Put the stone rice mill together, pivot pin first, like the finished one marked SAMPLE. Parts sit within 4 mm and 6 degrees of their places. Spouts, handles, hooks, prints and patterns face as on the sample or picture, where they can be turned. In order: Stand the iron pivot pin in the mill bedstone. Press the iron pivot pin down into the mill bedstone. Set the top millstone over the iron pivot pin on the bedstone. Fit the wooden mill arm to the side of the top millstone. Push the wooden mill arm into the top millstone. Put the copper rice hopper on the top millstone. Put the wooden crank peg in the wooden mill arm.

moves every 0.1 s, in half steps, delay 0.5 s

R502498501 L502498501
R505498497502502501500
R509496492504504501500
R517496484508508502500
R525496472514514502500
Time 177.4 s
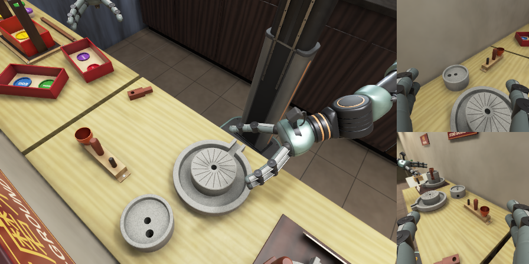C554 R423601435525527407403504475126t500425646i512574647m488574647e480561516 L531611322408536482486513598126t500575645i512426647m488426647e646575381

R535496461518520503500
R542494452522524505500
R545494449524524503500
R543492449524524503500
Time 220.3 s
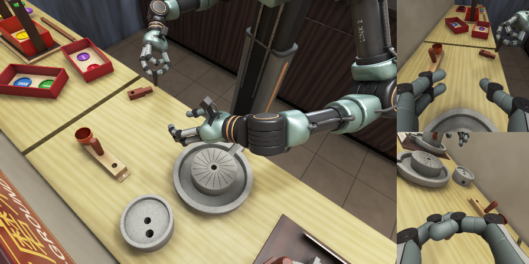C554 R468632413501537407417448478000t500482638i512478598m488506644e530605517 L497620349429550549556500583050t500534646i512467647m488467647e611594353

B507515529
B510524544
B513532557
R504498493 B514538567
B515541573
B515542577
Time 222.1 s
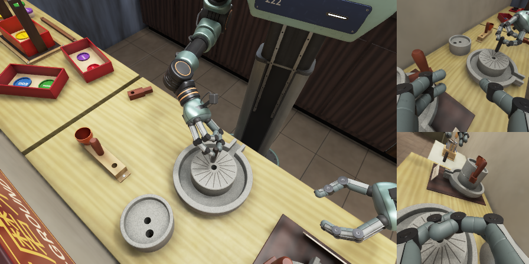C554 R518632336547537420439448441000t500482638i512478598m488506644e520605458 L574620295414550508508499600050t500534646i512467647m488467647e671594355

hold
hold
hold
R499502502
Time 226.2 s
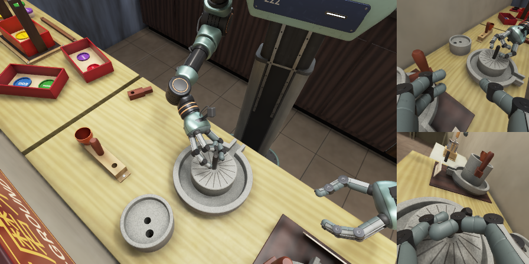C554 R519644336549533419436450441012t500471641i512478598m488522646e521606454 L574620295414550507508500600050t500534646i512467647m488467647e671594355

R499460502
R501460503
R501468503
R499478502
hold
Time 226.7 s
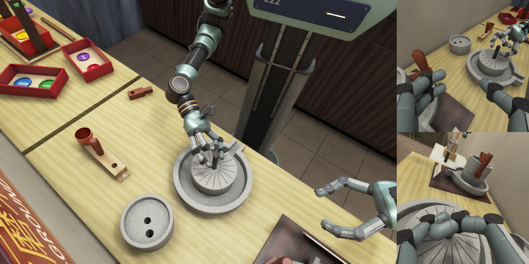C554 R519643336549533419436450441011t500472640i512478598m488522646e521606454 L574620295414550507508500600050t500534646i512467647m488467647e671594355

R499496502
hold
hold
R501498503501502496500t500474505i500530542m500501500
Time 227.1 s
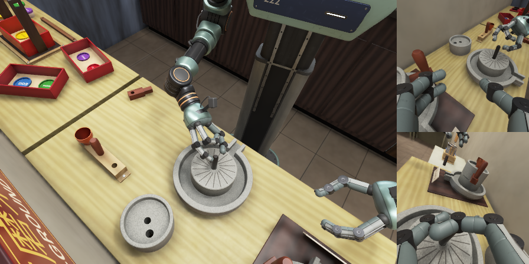C554 R519635336549533419436450441011t500472640i512478598m488522646e521605456 L574620295414550507508500600050t500534646i512467647m488467647e671594355

R503496505506504494500t500477506i500545549
R506494506512508487500
R508494509516510482500t500492501i500526514
R510492509519512479500t500495500
R510494509519512479500t500498499
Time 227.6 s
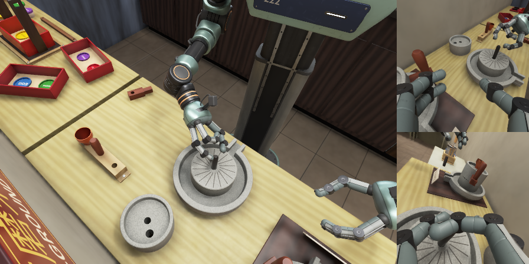C554 R519633336549533419436450441011t500472640i512478598m488522646e520605456 L574620295414550507508500600050t500534646i512467647m488467647e671594355

R510492509521512479500t500509499
R510494509521512479500t500515499
R510494509519512479500t500515500
R508496509519512481500t500512500
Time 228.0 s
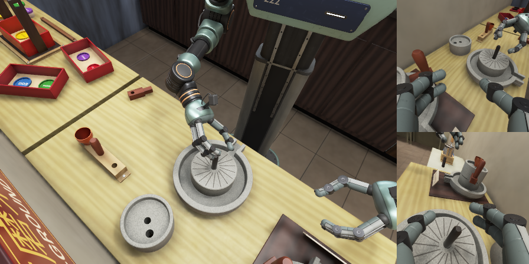C554 R520633336548535419430460441055t500449646i512520646m488523646e523605457 L574620295414550507508500600050t500534646i512467647m488467647e671594355

R505500506515508484500t500512500
R501504503513506485500t500512500
R499504502509504490500t500502500
R499504502506504494500t500505499i500495499m500495499
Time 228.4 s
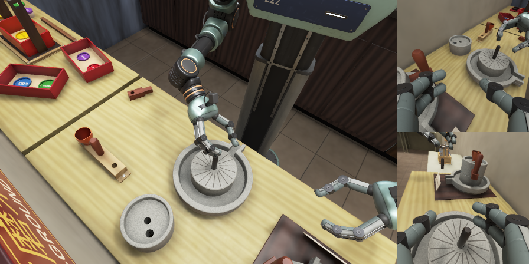C554 R522631338546540421420480443051t500454645i512522646m488523646e527604457 L574620295414550507508500600050t500534646i512467647m488467647e671594355

Rt500503500i500501500m500500501
Rt500507499i500496499m500497499
Rt500514496i500491497m500491497
Rt500501500i500501500m500500499
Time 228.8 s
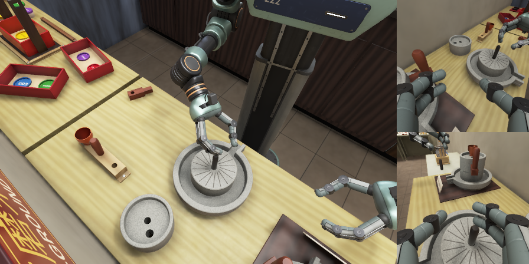C554 R524632339546543422415496447036t500469645i512522646m488523646e529604457 L574620295414550507508500600050t500534646i512467647m488467647e671594355

Rt500498501i500505501m500505501
R499500502m500507502
R499502502t500498501
R499506502
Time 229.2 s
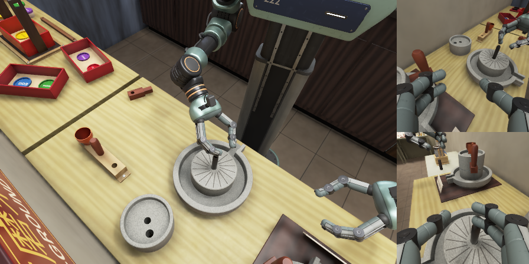C554 R524632339546544423414500449031t500473645i512521646m488521646e530604456 L574620295414550507508500600050t500534646i512467647m488467647e671594355

R499508502
R499508502
R499508502
R500508500
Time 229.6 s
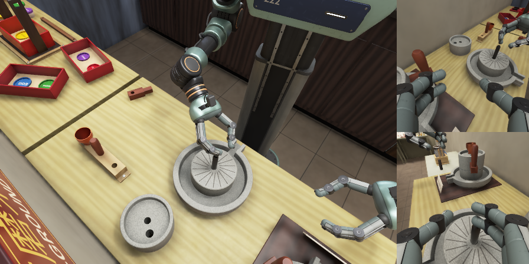C554 R524632339546544423414500449028t500477645i512522646m488522646e530604456 L574620295414550507508500600050t500534646i512467647m488467647e671594355

R500508500
R501510503
R501514503m500501501
R501518503
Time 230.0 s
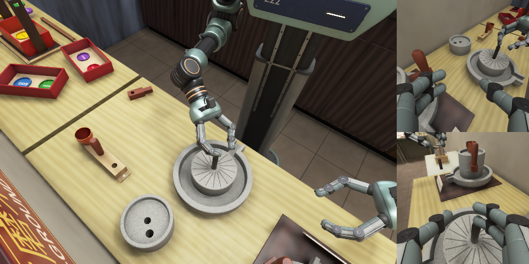C554 R524634339546543423414500449030t500476645i512523646m488523646e530604456 L574620295414550507508500600050t500534646i512467647m488467647e671594355

R499522502
R499524504
R500528506504498499500m500502501
R500532506m500502502
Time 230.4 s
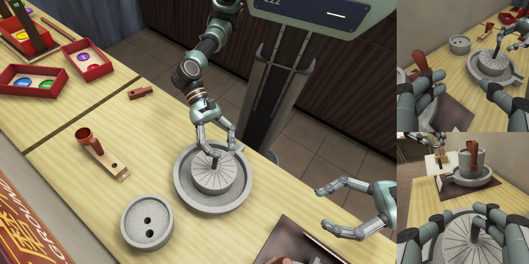C554 R524635339546543422414500449029t500476645i512523646m488522646e530604456 L574620295414550507508500600050t500534646i512467647m488467647e671594355

R502534507
R502536507
R502536507
R500538506
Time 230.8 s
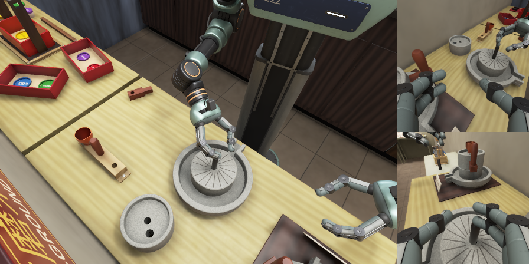C554 R524636338545542421414498449029t500476645i512523646m488522646e530604456 L574620295414550507508500600050t500534646i512467647m488467647e671594355

R500536506m500499501
R502536507m500498501
R502536507
R502538507
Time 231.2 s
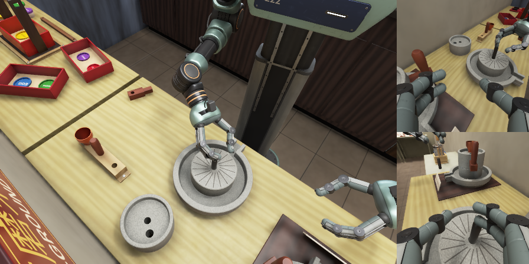C554 R524637338545542421414496449031t500476645i512523646m488525647e530604456 L574620295414550507508500600050t500534646i512467647m488467647e671594355

R500536506
R500534506m500499501
hold
hold
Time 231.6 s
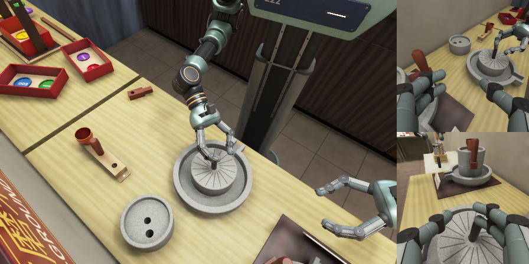C554 R524640338545542421414496449031t500476645i512523646m488524647e530604455 L574620295414550507508500600050t500534646i512467647m488467647e671594355

R502528507
Rm500501502
Rm500502502
R502526507t500496500i500505500m500507502 L496500499t500504500i500497500m500496500
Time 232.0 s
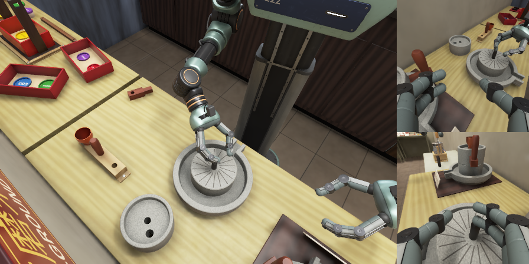C554 R524642338545542421414496449029t500476645i512523646m488522646e529604455 L574620295414550507508500600050t500534646i512467647m488467647e671594355

R501512504t500487500i500513500m500517501 L495504503500502500500t500512500i500488500m500488500
R499494502t500479500i500521500m500529500 L491510510500504500500t500520500i500480500m500480500
R496482499t500475500i500525500m500541498 L483518522501508498500t500524500i500475500m500475500
R494472498t500474500i500527500m500549494 L477524533499512497500t500528499i500477500m500474499
R496470501t500473500i500524500m500529497 L475526538499514497500t500522500i500478499m500481500
R501474504t500477500i500524500m500512501 L480528538499514497500t500514499m500486499
R501480503t500484499m500503502 L486522531499510497500
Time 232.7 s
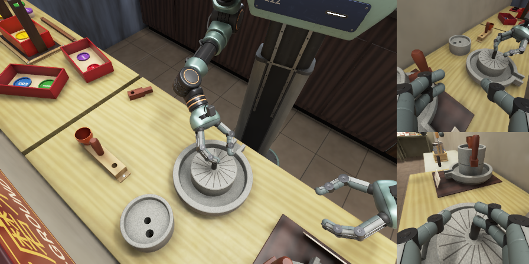C554 R524642338546542422414497448037t500471645i512527646m488524646e530604455 L574620296414550507508500600058t500538646i512463647m488463647e671594355

R501488503t500494499m500499502 L492514520501506498500
Rt500498500
R499498502
hold
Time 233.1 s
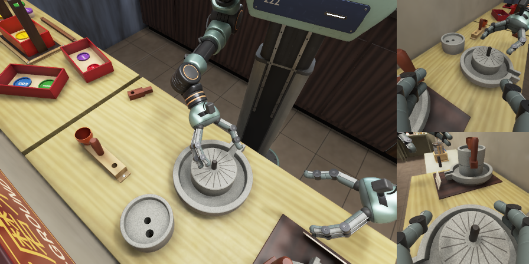C554 R523638338546544423414499448108t500440646i512558647m488572644e529604455 L571625301415551513516500599119t500570646i512434647m488433647e665599359

hold
hold
hold
L501500503
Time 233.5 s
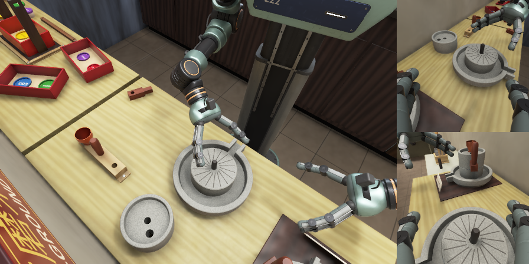C554 R524635338546544423414500448126t500425646i512574647m488574646e530604455 L568628306416552518521500598126t500575645i512426646m488426646e660603362

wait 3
B501497500
B505487500
B511474500
B517460500
B521450500
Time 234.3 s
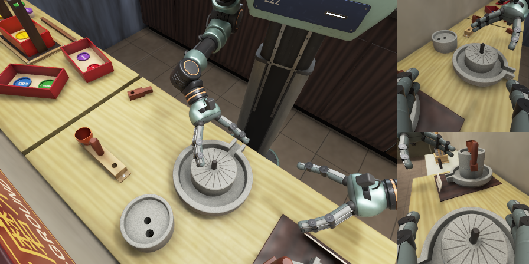C554 R524635338546544423414500448126t500424646i512574647m488574646e529604455 L569628305416552518521500598126t500575645i512426646m488426646e661602362

B523443500
B524441500
B523442500
B520450501
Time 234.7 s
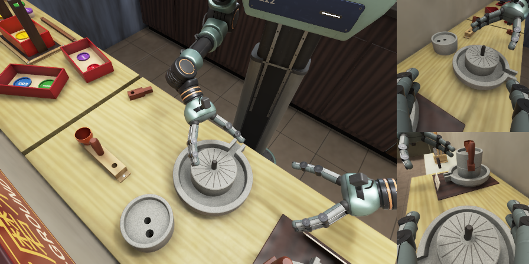C554 R518634339546544423414499448126t500424646i512574647m488574646e524604456 L563628306416551518521500598126t500575645i512426646m488426646e655602362

B517458501
B512470500
B507485499
hold
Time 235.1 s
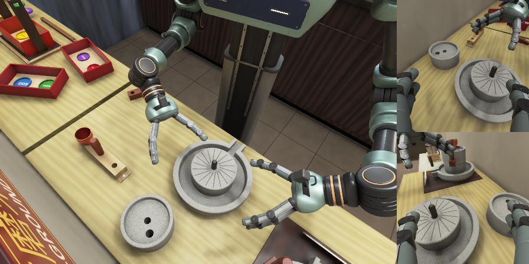C554 R491635340546543423414500448126t500424646i512574647m488574646e500604457 L536628307417552518521500598126t500575645i512426646m488426646e631603363

hold
hold
hold
hold
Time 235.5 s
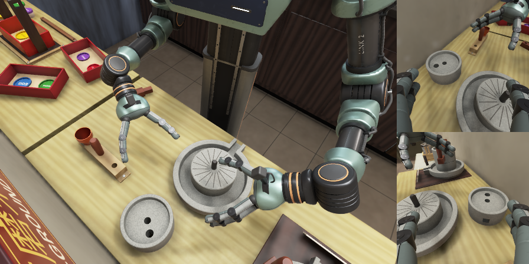C554 R473635340547543423414500448126t500424646i512574647m488574646e481604457 L518628308417553518521500598126t500575645i512426646m488426646e612602364

hold
hold
hold
R502498501 L502498501
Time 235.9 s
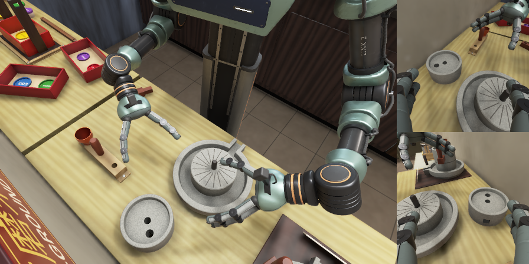C554 R475635340546544423414499448126t500424646i512574647m488574646e480604457 L520628307416552518521500598126t500575645i512426646m488426646e611602364

R498502493500498500500 L492498498500502500500
R495508482501494503500 L477500493500504500500
R489518461503486503500 L455500484499510497500
R485528441507480504500 L436502476499514497500
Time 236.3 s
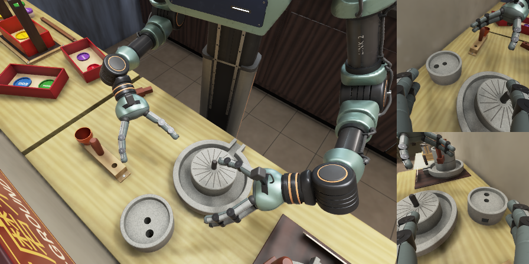C554 R474635340546544423414500448126t500424646i512574647m488574646e480604457 L519628307417552518521500598126t500575645i512426646m488426646e611602363

R481536425508474507500 L420506469499518497500
R481540414508472507500 L412514466499520496500
R480542410508470509500 L414528467497522495500
R481542412508470509500 L422544469497522495500
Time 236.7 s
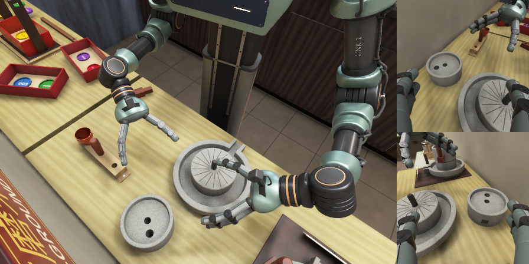C554 R474636338548545424416499446126t500424646i512574647m488574646e479605455 L516628306417552519523500597126t500575645i512426646m488426646e608604363

R485536422508474509500 L432560475497522497500
R487532433506478506500 L441570480497522497500
R491522453505484504500 L453572483499520497500
R494514471503490503500 L464564487499516497500
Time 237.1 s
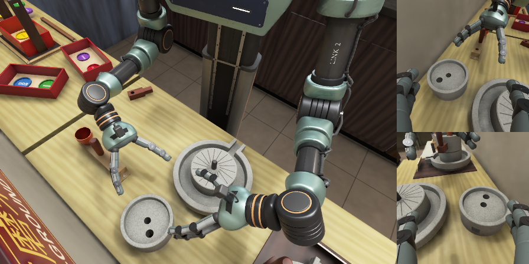C554 R471643324558550435426499433126t500424646i512574647m488574646e470612434 L502630301420554528533500594126t500575645i512426646m488426646e583610355

L477546493497510497500
R501500498 L486530498497506497500
L496514501
hold
